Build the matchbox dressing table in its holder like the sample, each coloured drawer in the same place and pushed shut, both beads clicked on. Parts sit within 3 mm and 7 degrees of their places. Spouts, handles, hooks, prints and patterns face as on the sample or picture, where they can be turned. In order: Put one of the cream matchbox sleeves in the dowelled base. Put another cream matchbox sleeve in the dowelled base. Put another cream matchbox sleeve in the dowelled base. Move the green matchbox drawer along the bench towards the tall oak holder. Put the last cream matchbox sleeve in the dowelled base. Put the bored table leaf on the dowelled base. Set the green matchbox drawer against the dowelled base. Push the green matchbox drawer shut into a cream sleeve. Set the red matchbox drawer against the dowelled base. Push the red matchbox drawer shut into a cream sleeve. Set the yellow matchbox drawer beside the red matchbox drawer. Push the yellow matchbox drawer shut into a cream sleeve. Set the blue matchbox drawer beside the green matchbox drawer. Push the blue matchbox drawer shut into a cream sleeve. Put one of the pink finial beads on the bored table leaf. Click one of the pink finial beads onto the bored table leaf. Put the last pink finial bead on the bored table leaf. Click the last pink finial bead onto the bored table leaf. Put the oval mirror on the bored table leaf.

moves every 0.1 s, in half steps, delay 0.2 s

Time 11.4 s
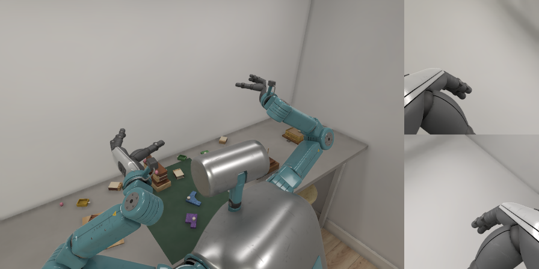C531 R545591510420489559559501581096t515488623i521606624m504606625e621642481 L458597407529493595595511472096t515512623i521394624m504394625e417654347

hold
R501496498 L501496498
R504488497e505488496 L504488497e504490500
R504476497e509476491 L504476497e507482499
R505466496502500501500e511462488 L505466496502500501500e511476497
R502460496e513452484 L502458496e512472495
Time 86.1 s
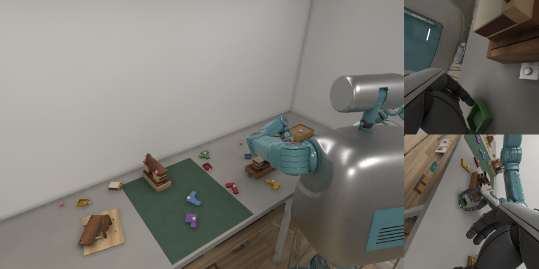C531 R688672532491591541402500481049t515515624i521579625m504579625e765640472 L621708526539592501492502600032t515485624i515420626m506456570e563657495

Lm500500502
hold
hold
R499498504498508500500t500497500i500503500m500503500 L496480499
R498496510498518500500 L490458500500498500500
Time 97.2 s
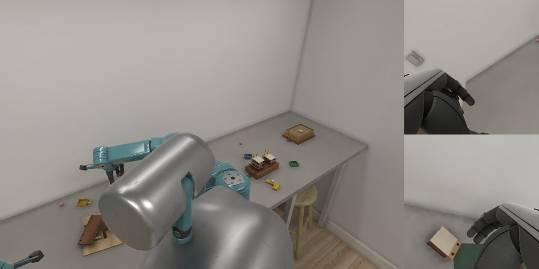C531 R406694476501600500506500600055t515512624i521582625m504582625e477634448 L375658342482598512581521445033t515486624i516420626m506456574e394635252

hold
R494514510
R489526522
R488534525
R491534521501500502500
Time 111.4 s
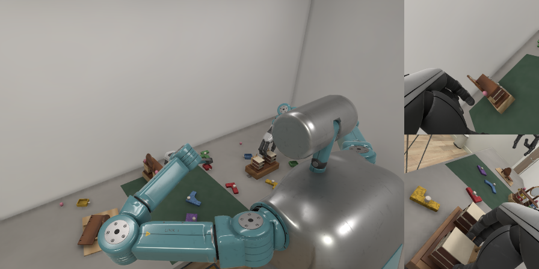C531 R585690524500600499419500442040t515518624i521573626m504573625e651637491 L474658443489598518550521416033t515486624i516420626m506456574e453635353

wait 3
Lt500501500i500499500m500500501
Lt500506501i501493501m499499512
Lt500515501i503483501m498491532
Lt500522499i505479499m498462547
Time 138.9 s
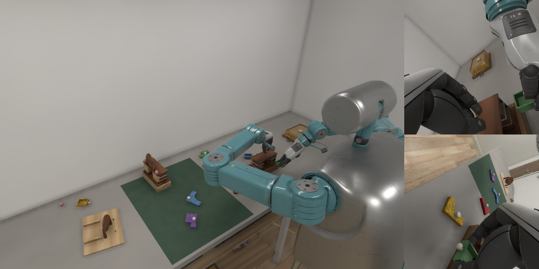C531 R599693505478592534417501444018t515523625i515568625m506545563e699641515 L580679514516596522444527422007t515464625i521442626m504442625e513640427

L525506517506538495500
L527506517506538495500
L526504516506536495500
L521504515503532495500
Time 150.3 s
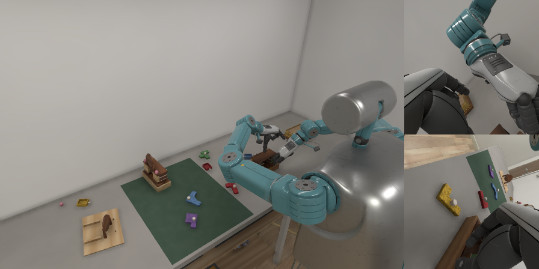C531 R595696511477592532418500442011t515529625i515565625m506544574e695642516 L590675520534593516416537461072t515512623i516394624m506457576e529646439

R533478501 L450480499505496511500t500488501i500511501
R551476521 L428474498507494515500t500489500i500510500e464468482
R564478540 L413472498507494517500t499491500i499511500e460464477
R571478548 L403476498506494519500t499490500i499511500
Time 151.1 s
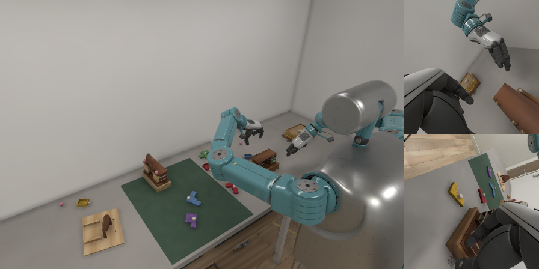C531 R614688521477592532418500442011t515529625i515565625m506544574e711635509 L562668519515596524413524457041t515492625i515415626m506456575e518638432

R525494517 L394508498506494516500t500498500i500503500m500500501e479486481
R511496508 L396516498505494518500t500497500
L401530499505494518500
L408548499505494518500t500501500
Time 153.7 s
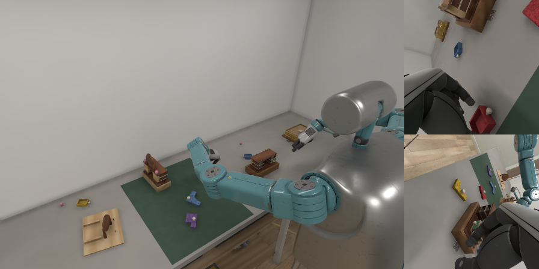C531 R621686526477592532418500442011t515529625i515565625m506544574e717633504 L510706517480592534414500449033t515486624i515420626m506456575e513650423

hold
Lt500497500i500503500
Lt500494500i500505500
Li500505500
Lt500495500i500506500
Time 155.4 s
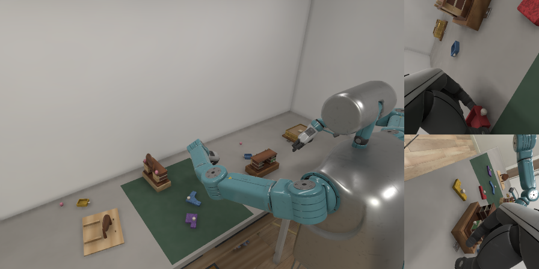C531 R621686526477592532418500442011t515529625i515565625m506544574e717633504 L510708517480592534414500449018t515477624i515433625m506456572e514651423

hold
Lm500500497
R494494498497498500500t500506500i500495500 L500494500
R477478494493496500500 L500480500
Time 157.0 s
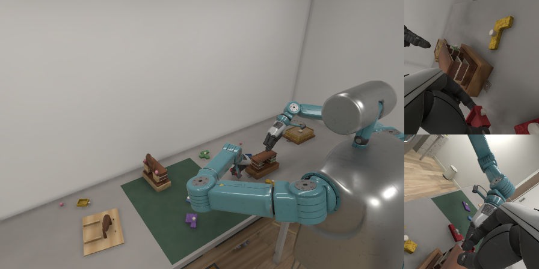C531 R579676510473595485432470433000t515536625i516558625m506544574e677640521 L546698495478592533417500444018t515477624i515432625m506455562e502646405

R470518491490494500500 L607484477500496500500
R485508497494498501500 L607480494500496497500
L598482510500496497500
L584490523
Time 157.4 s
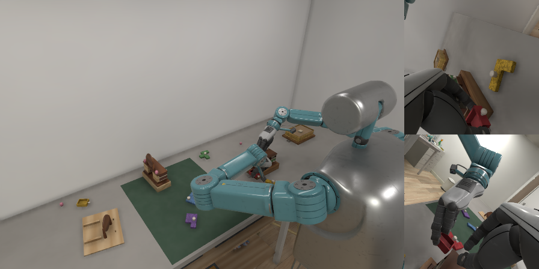C531 R570681507474593474435463433001t515535625i516558625m506544574e665646520 L571694489477592532419501441018t515477624i515432625m506455562e507651413

L555500529500498500500
L518510530e520500527
L494514523
L491510513
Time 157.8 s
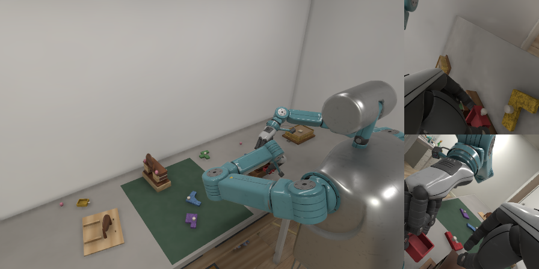C531 R571681507473593473435462434001t515535625i516558625m506544574e665646520 L583693493477592532420501440018t515477624i515432625m506455562e514652423

hold
hold
hold
R500510500 L491502506500500503500
R501520498500502497500 L485502511t501488497i501512497m500500501
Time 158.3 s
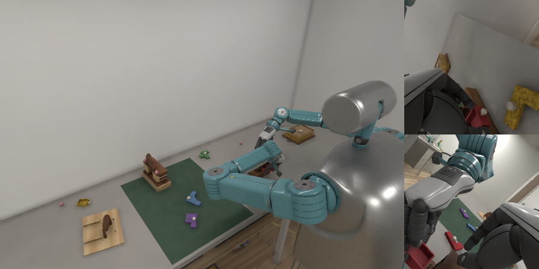C531 R571681507473593474435462434001t515535625i516558625m506544574e665646520 L581695496477592532420501440018t515477624i515432625m506455562e515652424

R498520499 L486502510499500502500t502485496i502515496
R498512499 Lt502484496
R500510500e500498500 Lt501484496i502517495
R500510500 Lm500500499
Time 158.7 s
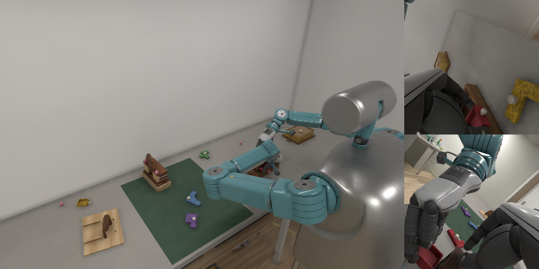C531 R571684507474593474434463434001t515535625i516558625m506544574e665648520 L579695497476592532420500440017t516476624i515433625m506455563e514652424

R500508500
hold
Rt499496501
Rt499495501
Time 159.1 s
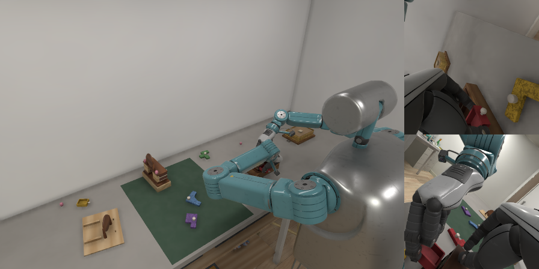C531 R571684507474593474434463434000t516538624i516558625m506544574e665647520 L579695497476592532420500440017t516476624i515433625m506455562e514652424

hold
Rt499494501 L500500503499502502500
Rt499493502 L500502503499504502500
L498502503500506503500
Rt499493502 L495502504
Rt499492502 L495500507500502500500
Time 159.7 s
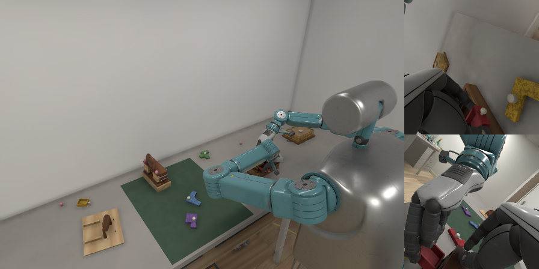C531 R571684507474593473434463435000t515538624i516558625m506544574e665647520 L579695497476592532419499441017t516476624i515433625m506455562e515651424

L495500507
Rt499492502 L495500507
Rt499492502 L495500507
Rt499491502 L495500507
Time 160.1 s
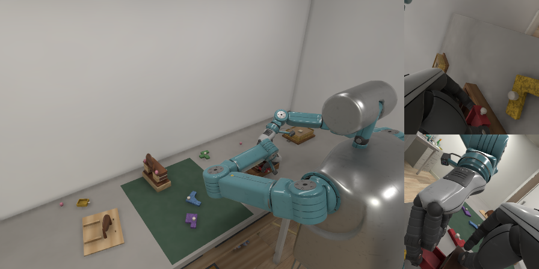C531 R571684507474593473434463435000t515537624i516558625m506544574e665647520 L579695498476592532418499443017t516476624i515433625m506455562e514651424

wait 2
Lt499484496
Rt499491502
L497500505
L493500510
Rt499491502 L490500515
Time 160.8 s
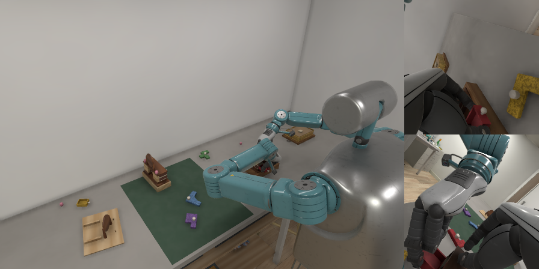C531 R570684507474593473434463435000t515536624i516558625m506544574e665647520 L578695499476592532418499443017t517476624i515433625m506455562e514651424

L487500518
Rt499491501 L487500518
hold
Lt498484496
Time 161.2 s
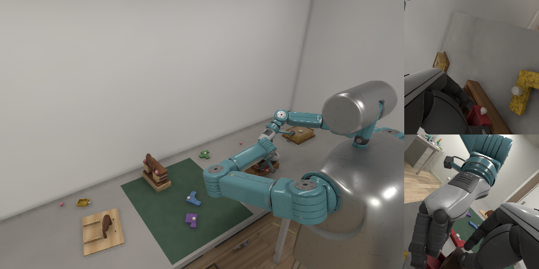C531 R570684507474593473434463435000t515536625i516558625m506544574e665647520 L577695501476592532418499443017t517476624i515433625m506455562e515650425

L495502504
hold
Rt500491502
L498500503t499491498i502509498
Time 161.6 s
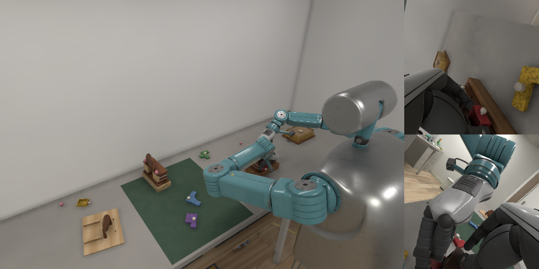C531 R570684507474593474434463435001t515535624i516558625m506544574e665647520 L576695502476592532418499443017t516476624i515433625m506455562e515650425

L499500502t500499500i500501500
Lt500501500i500499500
L500502500t500502500i500499500
Rt499492502 L503502495t500502500i500498500
L509502484t500502500i500498500
L514502476500498497500t500504500i500494500m500501504
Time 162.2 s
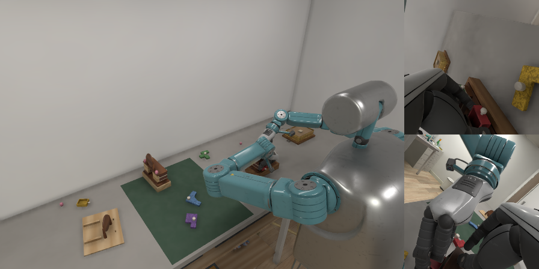C531 R570684507474593473434463435001t515535624i516558625m506544574e665647520 L576695502476591532418499443020t516478624i515431626m506455562e515650425

L516502474t499503500i500495500m500502507
Rt499492502 L512502479500500497500t499501500m500502508
Lm500501507
L502502497m500499505
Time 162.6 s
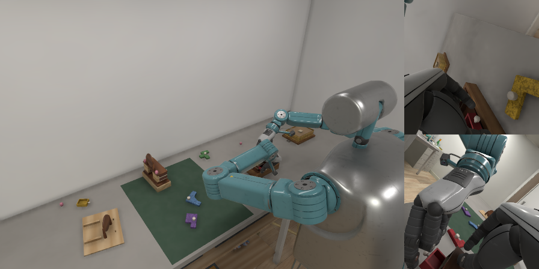C531 R570684507474593473434463435001t515535624i516558625m506544574e665647520 L579695497477592532419500442025t515482624i515425626m506457567e514651423

hold
Lm500499502
L499500502t500498500i500503500
L498500503t500492500i500509500m500500501
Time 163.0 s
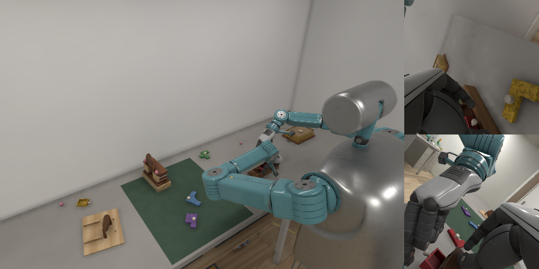C531 R570684507474593473434463435001t515535624i516558625m506544574e665647520 L579696496477592532418500442025t515481624i515425626m506456573e514652423

L498500506498500499500t500488500i500513500
L497500508t500489500i501511500
L497500508498500499500t500497500i501505499
L498500506498500499500i500503500
L498498506498502499500t500501500i500502500
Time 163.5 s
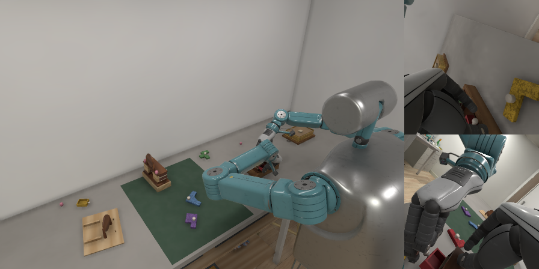C531 R570684507474593473434463435001t515535624i516558625m506544574e665647520 L579696497478592531418500442010t515471624i515436626m506457574e514652423

L494500508t501494498i501507498m500500499
L493502510500500500500t500499500i500501500m500500501
L492502511502498501500t500498500i500502500m499500500
L491502513503498502500t500494499i501506499m500500498
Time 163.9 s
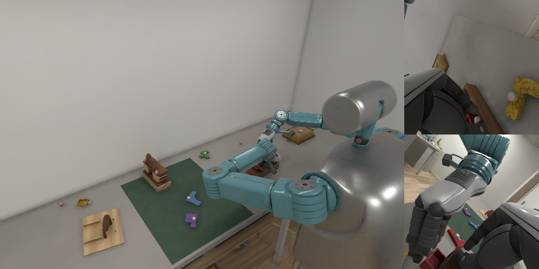C531 R570684507474593473434463435001t515535624i516558625m506544574e665647520 L578695498478593531418500443007t515470624i516440625m506456574e514651424

L487500518t500488497i502512496m500500497
L486500520m500500497
L486500520t500492498i501506498m500500497
L487500518t500494498i500503499m500500497
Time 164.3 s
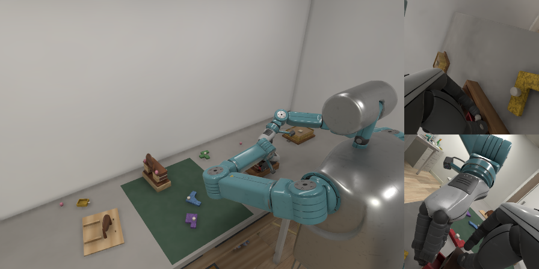C531 R570684507474593474434463435001t515535624i516558625m506544574e665647520 L577696500477592531418500442003t516468624i517443625m506456572e514651424

L488500516t499496499i499501500m500500497
L490500515t499497499i499500500m500500497
Lt499498499i499499500
Lt499499499m500500499
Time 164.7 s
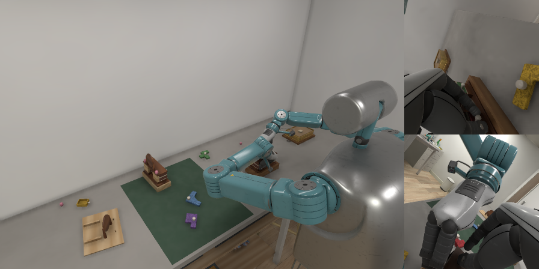C531 R570684507474593474434463435001t515535624i516558625m506544574e665647520 L575696503477592531419500442003t516469624i517444624m506456569e515651425

Lt498499500i500498501m500500501
L493500507i500499500m500500502
Lt498495499i500502499
L497502500t499497499i500502499m500500501
R500508503 L504502491t499500500i500501500m500500499
R500504503 L511502481t500501500i500499500e493500495
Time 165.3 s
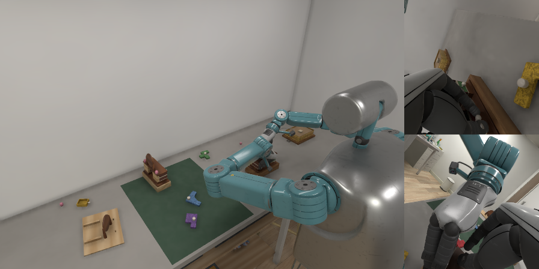C531 R570684507474593474434463434001t515535625i516558625m506544574e665647520 L575696503478592531418500442004t517469624i517443624m506456569e515650425

R502498501 L518500474t501503500e495500497
R502492501 L515500479t500504500i499494500m500500501
R502484501t499495501 L508500489t499502500i499493501m500500502
R500484500t500498500 Li499493501
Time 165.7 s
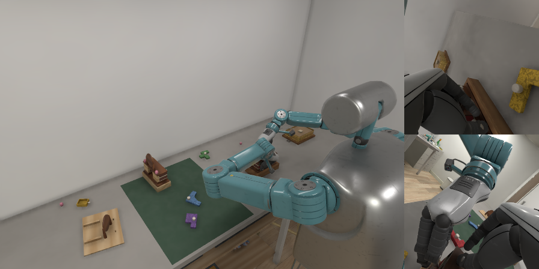C531 R570684507474593473434463434003t515533625i516558625m506544574e665647520 L577696500477592532419500442005t517469624i517443624m506456568e514651424

R500490500t501505499 Lm500500502
Rt501506498 Lt499500500m500500502
Rt501506499 Lm500500502
Lm500500502
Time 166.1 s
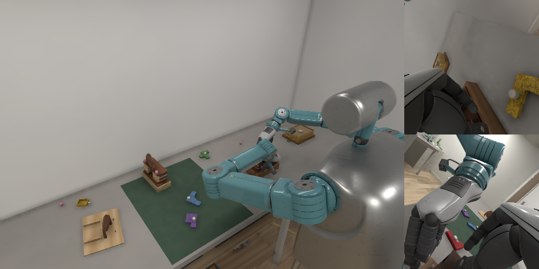C531 R571681507474593474434463434006t515530625i516558625m506544574e665646521 L578696499477592532419500442010t516472624i516436625m506456570e514651424

R500498500 L501500498m500500502
R500486500 L505490486500498500500m500500502
R500470500 L506480470500496500500
R500462500 L496472446500492500500m500500501
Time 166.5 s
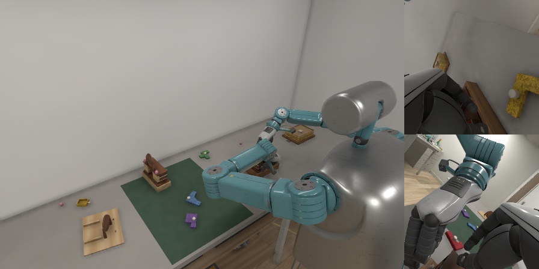C531 R571681507474593474434463434001t515535625i516558625m506544574e665646521 L578695498477592532419500442011t516472624i516435625m506456573e514651424

R500466500 L480470427500488500500
R498480499 L460468425500484500500
L441468434500480500500
L423468463500480500500
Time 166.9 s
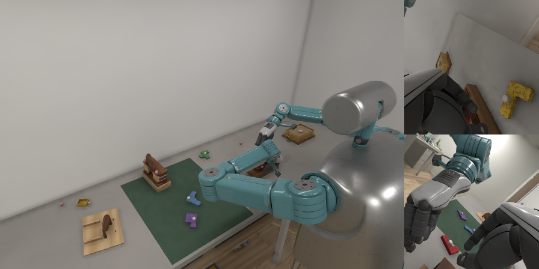C531 R571674507474593474434463434001t515535625i516558625m506544574e665643521 L577690489475592531422500438011t516472624i516435625m506456574e510650419

L410472495498482499500
L405474524498486499500
L409478536500488500500e482468470
L419480536500488500500
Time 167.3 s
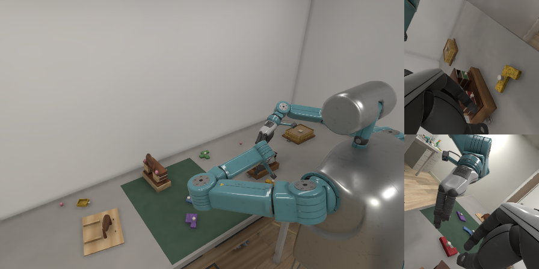C531 R571673507474593474434463434001t515535625i516558625m506544574e665643521 L562684480472592527431501428011t516472624i516435625m506456574e502646406

L429484531500490500500
L446488525500494500500
L460492518499496502500
L478494511
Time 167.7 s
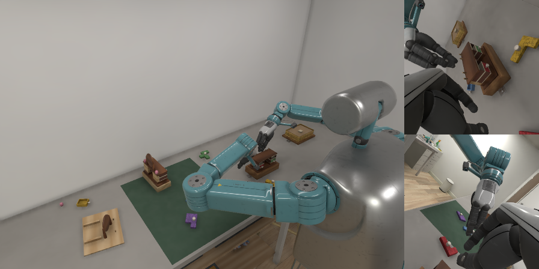C531 R571673507474593474434463434001t515535625i516558625m506544574e665643521 L545680487470592525437501422011t516472624i516435625m506456574e499641401

L492498504502498501500
hold
hold
hold
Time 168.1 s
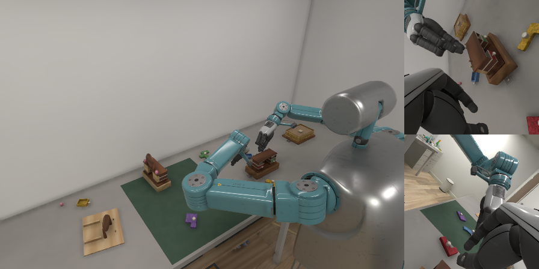C531 R571673507474593474434463434001t515535625i516558625m506544574e665643521 L539678490469592524439500421011t516472624i516435625m506456574e498640400

B501503500
B504510500
B508520500
B512532500
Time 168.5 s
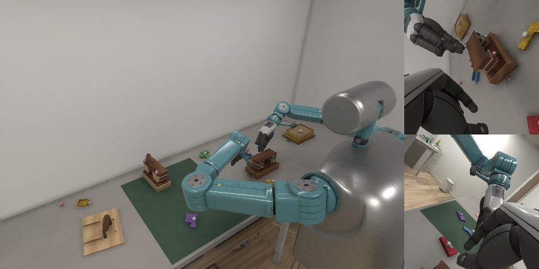C531 R570673507474593474434463434001t515535625i516558625m506544574e665643521 L538678489469592524439500421011t516472624i516435625m506456574e498640400

B516542500
B519550500
B521555500
B522559500
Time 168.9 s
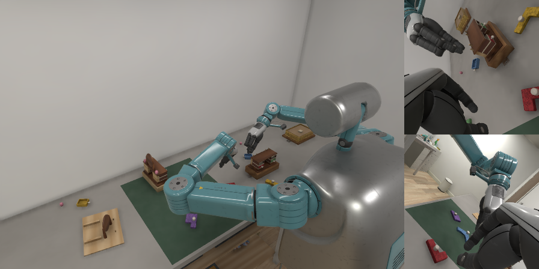C531 R554673503474593474434463434001t515535625i516558625m506544574e652643518 L523679485469592524439500421011t516472624i516435625m506456574e485640397

B523560500
B522559500
B521556500
B519550500
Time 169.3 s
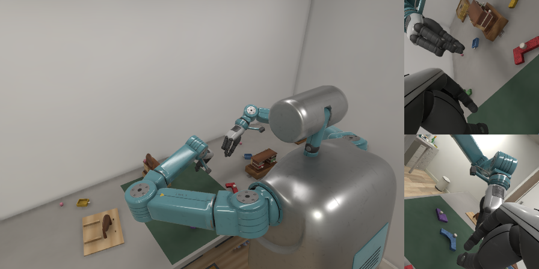C531 R524673495474593474434463434001t515535625i516558625m506544574e619643509 L492679478469592524439500421011t516472624i516435625m506456574e452640388

B516542500
B513533500
B509523500
B504511500
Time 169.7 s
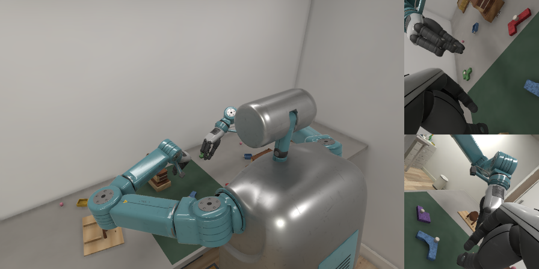C531 R505673490474593474434463434001t515535625i516558625m506544574e602643505 L474679473469592524439501421011t516472624i516435625m506456574e435640384

hold
hold
hold
hold
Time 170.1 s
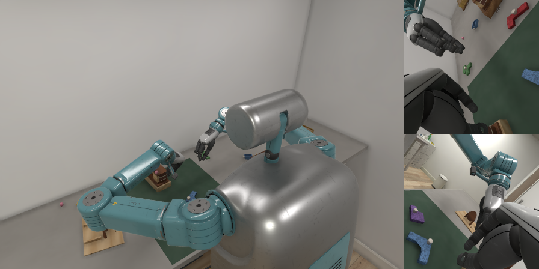C531 R501673489474593474434463434001t515535625i516558625m506544574e595643503 L470679472469592524439500421011t516472624i516435625m506456574e429640382

hold
hold
L480504486500494500500t500504500i500496500
L460510470500488500500t500510500i500490500
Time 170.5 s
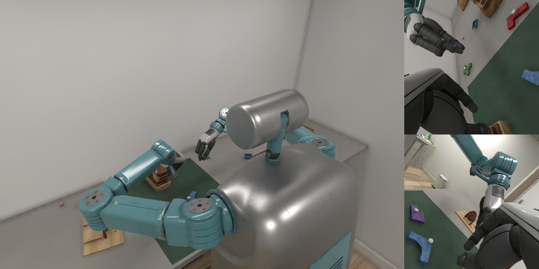C531 R501673489474593474434463434001t515535625i516558625m506544574e596643504 L470679472469592524439500421011t516472624i516435625m506456574e429640383

L439514452500484500500t500514500i500485500
L423518443500480500500
L412522438500476500500
L407522437500474500500
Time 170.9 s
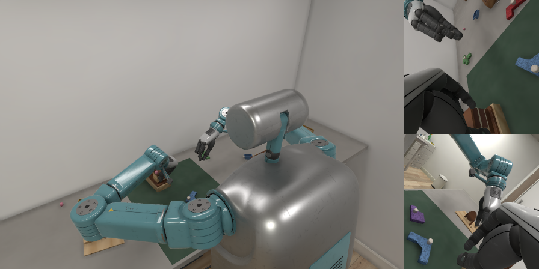C531 R501673489474593474434463434001t515535625i516558625m506544574e596643504 L460681465467592522446501416027t515482624i516424625m506456574e427641375

L402520445500474500500
L395520455500474500500
L390520469500476500500e502486452
L386520481500478500500
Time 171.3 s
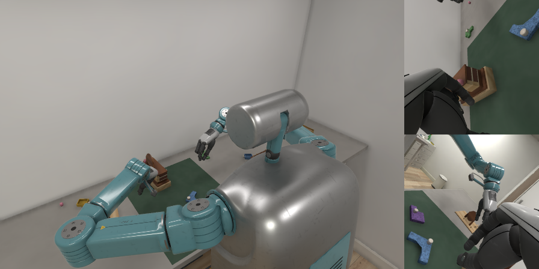C531 R501673489474593474434463434001t515535625i516558625m506544574e596643504 L440685453464592516462501407033t515486624i516420625m506456574e426640356

L384518492500478500500
L384516501499478502500
L385516510499480502500
L386516515500480500500
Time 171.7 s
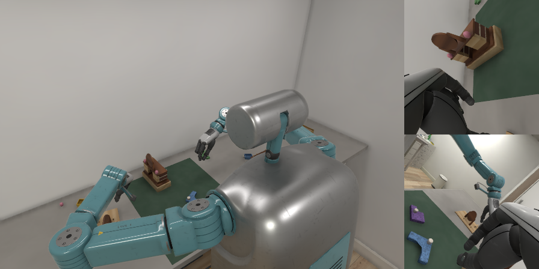C531 R501673489474593474434463434001t515535625i516558625m506544574e596643504 L417689449462592510478501402033t515486624i516420625m506456574e426639349

L385514517500480500500
L389514519502482501500
L399512519502484501500
L412512517499486502500
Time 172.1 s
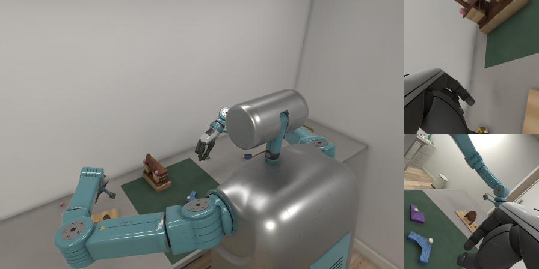C531 R501673489474593474434463434001t515535625i516558625m506544574e596643504 L390693452462592503493501400033t515486624i516420625m506456574e426641358

L432508513499488502500
L451504510500492503500
L474502506502496501500
hold
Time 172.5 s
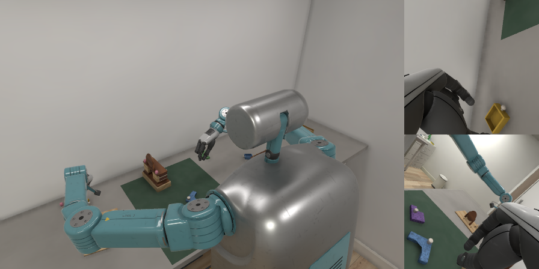C531 R501673489474593474434463434001t515535625i516558625m506544574e596643504 L375695454461592500502501400033t515486624i516420625m506456574e426643368

hold
hold
hold
L507514505499500502500
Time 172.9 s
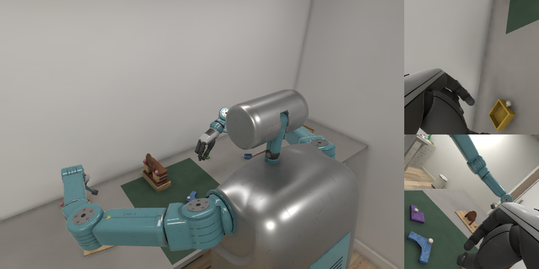C531 R501673489474593474434463434001t515535625i516558625m506544574e596643504 L374695455461592500502501400033t515486624i516420625m506456574e427643369

L513530509
L516538512e503508510
L513536509
L508532506
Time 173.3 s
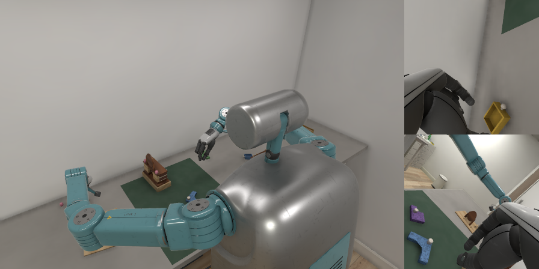C531 R501673489474593474434463434001t515535625i516558625m506544574e596643504 L375699456461592499502500400033t515486624i516420625m506456574e427644370

L503530502
L499526502
L500522500
L500514500
